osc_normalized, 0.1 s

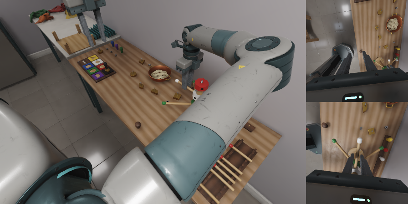R 709 -125 251, 0 -1 -100, 95 -30 0, 24. L 522 212 497, 0 0 -100, 95 -31 0, 44. Base. Camera 113 -325 803, 56 39 -74, 52 -85 -5

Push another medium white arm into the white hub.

[-0.096, -0.017, 0.085, 0.000, 0.000, 0.000, 0.63, 0.000, 0.000, 0.000, 0.000, 0.000, 0.000, 0.31, 0.000, 0.000, 0.000]
